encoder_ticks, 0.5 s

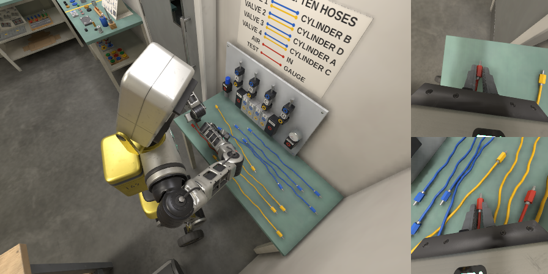R joints 62 -19 -114 67 38 -100 -43, 400 67 19, 56 -43 -71, -62 -79 0, 14. L joints 77 61 -123 125 51 -93 -6, 263 359 42, -7 55 -83, 99 13 0, 15. Torso joints 464. Base. Camera 110 -379 986, 16 51 -84, 93 -37 -5
2755,1832,752,2807,2485,908,1557,14,2920,2747,654,3473,2632,990,1976,15,464,0,0,2048

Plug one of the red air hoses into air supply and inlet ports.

2753,1835,750,2803,2486,914,1555,0,2888,2771,623,3599,2556,996,2028,0,465,0,0,2048
